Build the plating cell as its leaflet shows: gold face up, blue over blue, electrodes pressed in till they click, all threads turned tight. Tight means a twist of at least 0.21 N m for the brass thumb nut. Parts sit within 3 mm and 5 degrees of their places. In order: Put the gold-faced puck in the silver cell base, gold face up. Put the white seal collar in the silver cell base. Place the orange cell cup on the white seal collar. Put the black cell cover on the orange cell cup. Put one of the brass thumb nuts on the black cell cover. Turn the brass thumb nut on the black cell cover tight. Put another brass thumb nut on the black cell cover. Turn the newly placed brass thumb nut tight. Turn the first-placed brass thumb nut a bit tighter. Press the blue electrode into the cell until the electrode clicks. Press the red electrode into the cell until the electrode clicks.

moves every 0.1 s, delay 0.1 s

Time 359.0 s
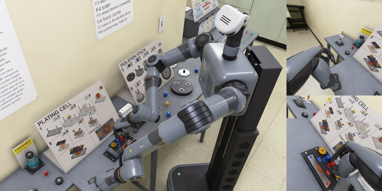C542 R474773476500600500403500526006t513532623i525563624m506545564r487542557e520714557 L456760408472577558582488556023t517481608i526427609m506456575r487459567e542650393

Rt503482501i502517501m500498507r500498506
Rt503481501i502519501m500499507r500498506
R501500500t502481500i502518500m500500506r500499505 L501500500
Rt501486500r500500504
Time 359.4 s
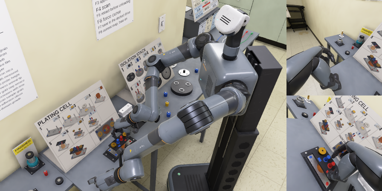C542 R474773476500600500403500526035t516511624i527583625m506543572r487540564e520714557 L456760408472577558582488556023t517481608i526427609m506456575r487459567e542650393

L500500500
Ri500501500
hold
hold
hold
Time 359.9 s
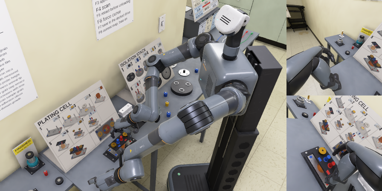C542 R474773476500600500403500526047t516503623i527589625m506544574r487540566e520714557 L456760408472577558582488556023t517481608i526427609m506456575r487459567e542650393

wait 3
R500499500
R500495500e497495500
R500491500
R500483501499500500500
R500477502497501500500
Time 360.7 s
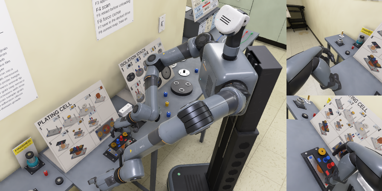C542 R474771476500600500403500526047t517503623i527589625m506544574r487540566e519712558 L456760408472577558582488556023t517481608i526427609m506456575r487459567e542650393

R501479503492502500500
R501483504486503500500
R501484507484503500500
R503485509483503500500e510502529
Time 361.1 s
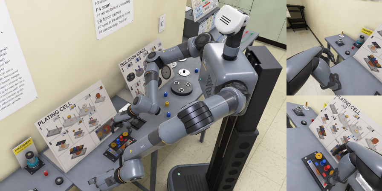C542 R474762476500599485404504529047t517503623i527589625m506544574r487540566e521712567 L456760408472577558582488556023t517481608i526427609m506456575r487459567e542650393

R504484510483503501500
R504483511484503501500
R505483513484503501500
R506483515483503501500
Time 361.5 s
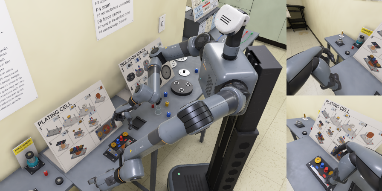C542 R476754480497592461406511531047t517503623i527589625m506544574r487540566e528714580 L456760408472577558582488556023t517481608i526427609m506456575r487459567e542650393

R507483517483503501500
R508483518484503502500e523500532
R508484517486503502500
R507485515488502501500
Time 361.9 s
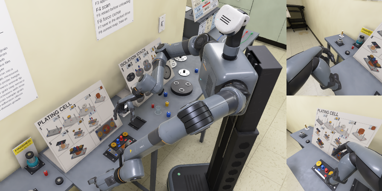C542 R479746487493579439407517532047t517503624i527589625m506544574r487540566e538714594 L456760408472577558582488556023t517481608i526427609m506456575r487459567e542650393

R505490511491502501500
R503494507494501501500
R501498503
hold
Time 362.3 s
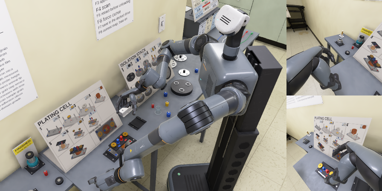C542 R481742491491571430407519532047t517503624i527589625m506544574r487540566e543714599 L456760408472577558582488556023t517481608i526427609m506456575r487459567e542650393

hold
R500500500
hold
hold
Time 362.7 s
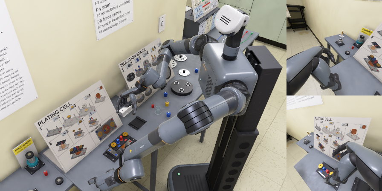C542 R481742491491571430407520532047t517503624i527589625m506544574r487540566e543714599 L456760408472577558582488556023t517481608i526427609m506456575r487459567e542650393

hold
hold
hold
hold
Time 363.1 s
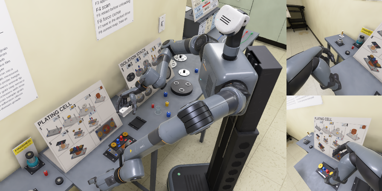C542 R481742491491571430407520532047t517503624i527589625m506544574r487540566e543714599 L456760408472577558582488556023t517481608i526427609m506456575r487459567e542650393

done
